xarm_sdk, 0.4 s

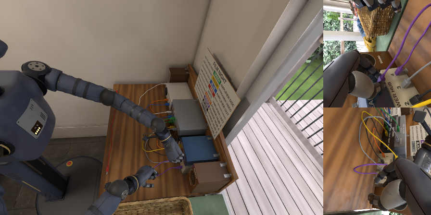R 589 -197 82, 60 -16 -79, 32 95 5, 14, tips 15 26 124, 15 68 125, 6 43 74, -10 40 66, -21 40 59. L 732 -111 107, 66 0 -76, 1 100 1, 0, tips 19 -36 124, 16 -56 126, 7 -45 63, -10 -43 56, -22 -42 50. Base. Camera 532 -439 870, 14 66 -74, 99 -12 9
right.set_servo_cartesian([588.5, -197.3, 81.5, 176.3, 37.8, 159.1])
right.set_gripper_position(128)
right.move_thumb(15.1, 26.0, 124.3)
right.move_index(15.3, 67.9, 125.4)
right.move_middle(5.8, 43.1, 73.8)
right.move_ring(-9.8, 40.1, 66.1)
right.move_little(-21.1, 39.5, 59.0)
left.set_servo_cartesian([731.9, -111.1, 106.6, 179.4, 41.0, 179.1])
left.set_gripper_position(1)
left.move_thumb(18.7, -35.7, 124.2)
left.move_index(16.3, -56.4, 125.6)
left.move_middle(6.7, -45.3, 63.0)
left.move_ring(-10.0, -43.3, 55.7)
left.move_little(-21.9, -42.3, 50.4)
base.move(0.0, 0.0, 0.0)

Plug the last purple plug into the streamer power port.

right.set_servo_cartesian([591.1, -197.1, 79.7, 176.5, 37.7, 159.3])
right.move_thumb(14.9, 26.2, 124.3)
right.move_index(14.9, 68.1, 125.3)
right.move_middle(5.7, 43.3, 73.8)
right.move_ring(-9.9, 40.0, 66.1)
right.move_little(-20.9, 39.5, 59.2)
left.set_servo_cartesian([733.1, -111.2, 107.0, 179.3, 41.4, 179.4])
left.set_gripper_position(27)
left.move_thumb(18.6, -33.0, 124.4)
left.move_index(16.2, -58.8, 125.8)
left.move_middle(6.6, -45.1, 62.3)
left.move_ring(-10.1, -43.8, 55.2)
left.move_little(-21.5, -42.2, 50.4)
base.move(0.5, 0.0, 0.1)
